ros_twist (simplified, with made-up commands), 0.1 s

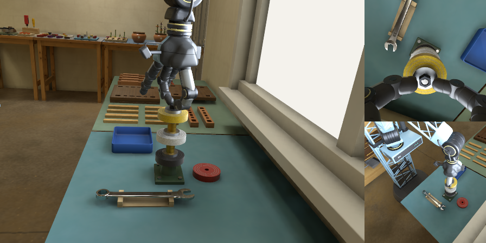R 700 1 209, 0 0 -100, -42 91 1, 21, tips 0 -24 157, 30 121 160, 0 21 160, -30 121 160. Camera 617 -749 441, 14 93 -34, 99 -12 8

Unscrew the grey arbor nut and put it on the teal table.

twist: {linear: {x: 0.000, y: 0.000, z: 0.000}, angular: {x: 0.03, y: -0.04, z: -1.73}}
gripper: {position: 0.021}
thumb: {thumb_x: 0.000, thumb_y: 0.000, thumb_z: 0.000}
index: {index_x: 0.000, index_y: -0.003, index_z: -0.013}
middle: {middle_x: 0.000, middle_y: 0.000, middle_z: 0.000}
ring: {ring_x: 0.000, ring_y: -0.003, ring_z: -0.013}
